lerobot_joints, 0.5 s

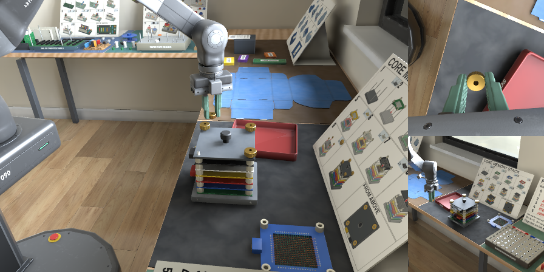R joints -39 58 71 0 51 96, 557 319 814, -1 0 -100, 84 55 -1, 23. Torso joints 453. Base. Camera 789 -516 1241, -26 83 -50, 96 27 -4
{"j1.pos": -38.9, "j2.pos": 58.1, "j3.pos": 70.9, "j4.pos": 0.1, "j5.pos": 51.3, "j6.pos": 95.5, "grip.pos": 21, "t1.pos": 453.4, "forward.pos": 0.0, "left.pos": 0.0, "turn_left.pos": 0.0}

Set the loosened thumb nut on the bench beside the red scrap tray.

{"j1.pos": -39.3, "j2.pos": 63.6, "j3.pos": 70.4, "j4.pos": 0.3, "j5.pos": 45.8, "j6.pos": 120.8, "grip.pos": 32, "t1.pos": 453.5, "forward.pos": 0.0, "left.pos": 0.0, "turn_left.pos": 0.0}
